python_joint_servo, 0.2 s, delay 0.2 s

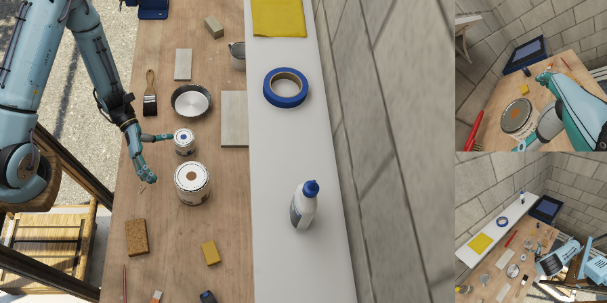R joints -70 53 -14 137 114 -56 78, 530 66 174, 87 -24 -43, -26 -97 0, 96, tips 15 -27 114, 21 121 114, 4 122 116, -13 122 112, -29 119 91. Torso joints 819. Camera 710 -530 1263, 1 49 -87, 100 -1 1
arm.servo_j([-1.223, 0.931, -0.241, 2.388, 1.990, -0.974, 1.359])
arm.gripper.move(0.096)
arm.move_thumb(0.015, -0.027, 0.114)
arm.move_index(0.021, 0.121, 0.114)
arm.move_middle(0.004, 0.122, 0.116)
arm.move_ring(-0.013, 0.122, 0.112)
arm.move_little(-0.029, 0.119, 0.091)
torso.move(0.819)

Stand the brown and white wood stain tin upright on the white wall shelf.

arm.servo_j([-1.228, 1.141, -0.289, 2.290, 1.937, -0.973, 1.539])
arm.move_thumb(0.015, -0.024, 0.117)
arm.move_index(0.021, 0.117, 0.118)
arm.move_middle(0.004, 0.117, 0.119)
arm.move_ring(-0.013, 0.118, 0.115)
arm.move_little(-0.029, 0.115, 0.095)
